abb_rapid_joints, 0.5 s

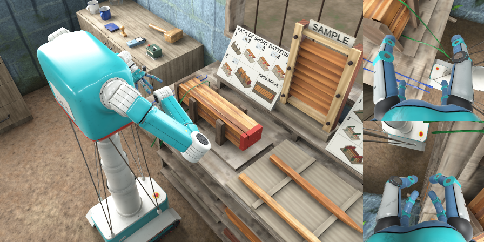R joints 28 49 -57 141 50 -103 116, 232 -210 959, 0 0 -100, 83 -55 0, 36, tips 0 -25 123, 25 0 123, 0 24 123, -24 0 123. L joints 14 38 -41 126 49 -61 121, 331 80 970, 23 -67 -70, -51 -70 50, 126, tips 0 73 123, 73 0 123, 0 -73 123, -73 0 123. Torso joints 592. Base. Camera -325 -1128 2093, 40 58 -71, 78 -62 -6
T_ROB_R: MoveAbsJ [27.9,49.2,-57.2,141.1,50.5,-102.5,116.4], vmax, fine, tool0;
T_ROB_R: g_MoveTo 35.8;
T_ROB_R: Set_thumb [0.0,-24.9,123.1];
T_ROB_R: Set_index [24.6,0.0,123.1];
T_ROB_R: Set_middle [0.0,24.3,122.9];
T_ROB_R: Set_ring [-24.3,0.0,123.0];
T_ROB_L: MoveAbsJ [13.6,37.8,-41.0,126.3,48.6,-61.4,120.9], vmax, fine, tool0;
T_ROB_L: g_MoveTo 126.1;
T_ROB_L: Set_thumb [0.0,73.0,123.4];
T_ROB_L: Set_index [73.0,0.0,123.1];
T_ROB_L: Set_middle [0.0,-72.6,123.2];
T_ROB_L: Set_ring [-73.0,0.0,123.2];
Set_torso [592.4];
Set_base [0.0,0.0,0.0];

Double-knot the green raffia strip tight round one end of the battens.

T_ROB_R: MoveAbsJ [30.7,31.7,-68.6,124.5,45.3,-101.3,125.0], vmax, fine, tool0;
T_ROB_R: g_MoveTo 36.0;
T_ROB_R: Set_thumb [0.0,-25.1,123.6];
T_ROB_R: Set_index [24.3,0.0,122.9];
T_ROB_R: Set_middle [0.0,24.5,122.8];
T_ROB_R: Set_ring [-24.6,0.0,123.1];
T_ROB_L: MoveAbsJ [13.6,37.8,-41.0,126.3,48.6,-61.3,120.9], vmax, fine, tool0;
T_ROB_L: Set_thumb [0.0,72.4,123.6];
T_ROB_L: Set_index [73.0,0.0,123.6];
T_ROB_L: Set_middle [0.0,-73.0,123.1];
T_ROB_L: Set_ring [-72.6,0.0,123.4];
